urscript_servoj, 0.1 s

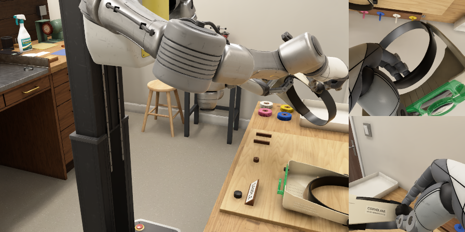R joints 67 55 -80 115 42 -22 82, 625 -1 1149, -13 61 -79, 88 43 19, 7, tips 16 33 134, 17 66 136, 7 48 77, -11 43 68. L joints 21 18 -69 115 -66 -97 -61, 503 109 1152, 65 60 46, -73 34 59, 66, tips 12 -9 134, 26 -90 135, 7 -93 135, -11 -47 60. Torso joints 881. Base. Camera 571 -1009 1466, -33 85 -40, 93 36 0
servoj([1.1638, 0.9642, -1.3921, 2.0018, 0.7357, -0.3825, 1.4380]) # right
rq_move(237) # right
set_thumb([0.016, 0.033, 0.134]) # right
set_index([0.017, 0.066, 0.136]) # right
set_middle([0.007, 0.048, 0.077]) # right
set_ring([-0.011, 0.043, 0.068]) # right
servoj([0.3751, 0.3182, -1.2091, 1.9998, -1.1452, -1.6866, -1.0607]) # left
rq_move(92) # left
set_thumb([0.012, -0.009, 0.134]) # left
set_index([0.026, -0.090, 0.135]) # left
set_middle([0.007, -0.093, 0.135]) # left
set_ring([-0.011, -0.047, 0.060]) # left
set_torso([0.881])
set_base([0.000, 0.000, 0.0000])

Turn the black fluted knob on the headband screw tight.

rq_move(255) # right
set_thumb([0.017, 0.047, 0.130]) # right
set_index([0.019, 0.051, 0.131]) # right
set_middle([0.007, 0.048, 0.073]) # right
set_ring([-0.011, 0.043, 0.065]) # right
servoj([0.3758, 0.3171, -1.2078, 1.9980, -1.1458, -1.6884, -1.0621]) # left
rq_move(128) # left
set_thumb([0.018, -0.056, 0.123]) # left
set_index([0.023, -0.065, 0.131]) # left
set_middle([0.006, -0.069, 0.130]) # left
set_base([0.000, 0.000, 0.0002])
